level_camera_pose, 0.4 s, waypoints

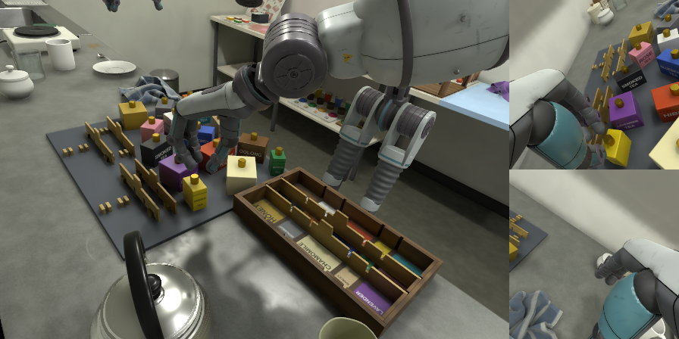R -341 178 1085, 0 100 0, -76 0 -64, 119, tips 21 -14 152, 30 130 154, 6 130 155. L -60 319 482, -8 100 2, 94 8 -32, 14, tips 21 -41 153, 34 -75 155, 9 -75 155. Base. Camera 1339, 6 56 82, 99 -10 0
R415544521500600500424500436119t500500500i500500500m500500500 L485580371492600502594508468014t500500500i500500500m500500500 B500500500

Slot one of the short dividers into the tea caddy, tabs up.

L469580374491600497598509516014t500501500i500501500
